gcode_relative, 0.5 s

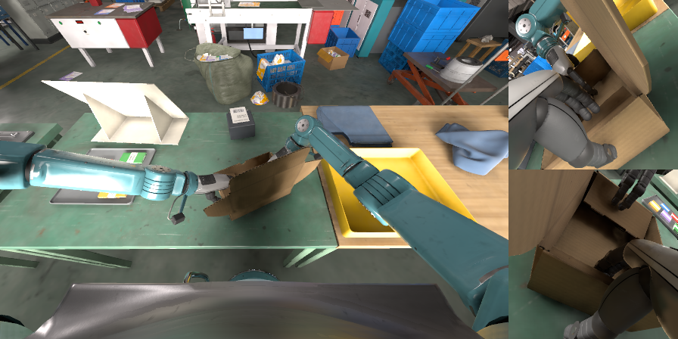R 490 -92 821, -10 -8 -99, -27 96 -5, 72, tips 15 3 124, 21 90 125, 4 90 125. L 390 90 869, 10 -19 -98, -44 87 -22, 47, tips 15 -16 124, 21 -78 125, 4 -78 125. Base. Head 0 54. Camera 131 -1 1377, 58 0 -81, 0 -100 0

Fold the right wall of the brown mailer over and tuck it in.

T1 G91 G1 X0.0 Y0.0 Z0.0 A0.0 B0.0 C0.0 S75.8
T2 G91 G1 X0.7 Y0.1 Z0.1 A0.5 B0.2 C0.0 S47.4
T2 M100 (middle) 0.0 -1.0 0.7
